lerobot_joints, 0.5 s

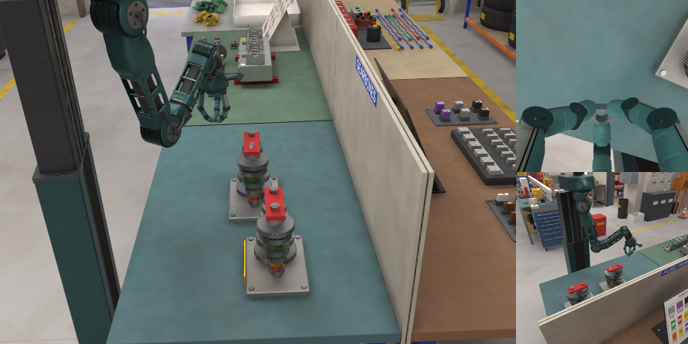R joints -49 8 123 16 -94 161, 299 296 180, 0 0 -100, -27 -96 0, 14, tips 0 -15 152, 13 7 152, -13 8 152. Torso joints 765. Base. Camera 201 -1336 914, 12 86 -50, 99 -16 -4
{"j1.pos": -48.9, "j2.pos": 8.1, "j3.pos": 122.8, "j4.pos": 15.9, "j5.pos": -93.7, "j6.pos": 161.0, "grip.pos": 9, "thumb_x.pos": 0.0, "thumb_y.pos": -15.4, "thumb_z.pos": 151.7, "index_x.pos": 12.8, "index_y.pos": 7.4, "index_z.pos": 152.1, "middle_x.pos": -13.0, "middle_y.pos": 7.5, "middle_z.pos": 151.7, "t1.pos": 765.1, "forward.pos": 0.0, "left.pos": 0.0, "turn_left.pos": 0.0}

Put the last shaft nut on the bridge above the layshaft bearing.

{"j1.pos": -48.9, "j2.pos": 7.7, "j3.pos": 122.2, "j4.pos": 15.8, "j5.pos": -92.8, "j6.pos": 160.7, "grip.pos": 0, "thumb_x.pos": 0.0, "thumb_y.pos": -3.3, "thumb_z.pos": 145.5, "index_x.pos": -3.3, "index_y.pos": -1.9, "index_z.pos": 143.0, "middle_x.pos": 2.2, "middle_y.pos": -1.0, "middle_z.pos": 142.6, "t1.pos": 817.4, "forward.pos": 0.0, "left.pos": 0.0, "turn_left.pos": 0.0}
